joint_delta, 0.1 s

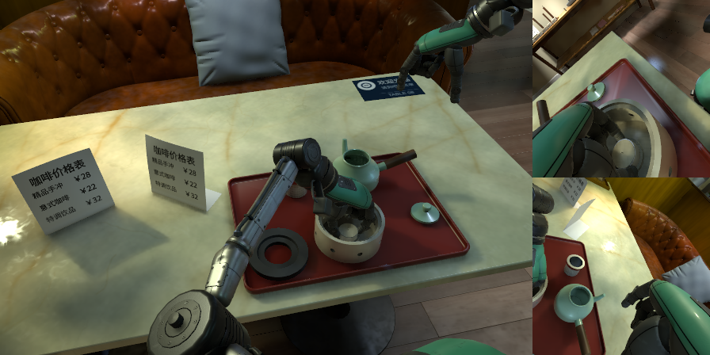R joints 94 45 -53 92 81 -83 3, 606 -158 251, 0 1 -100, 78 63 1, 59, tips 15 -6 125, 15 93 126, 6 44 75, -10 40 66, -21 39 60. L joints 76 32 -64 88 95 -77 -54, 516 32 30, -1 1 -100, 20 98 1, 21, tips 15 -22 125, 15 -71 125, 6 -45 63, -10 -43 56, -22 -42 51. Torso joints 149. Base. Camera 76 341 651, 70 -23 -67, -35 -94 -4

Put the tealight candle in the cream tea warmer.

R479469497515504527454486t500511500i500489500m500500500r500500500l500500500 L500499500499499500501502t500502500i500498500m500500500r500500500l501501501 B500500500
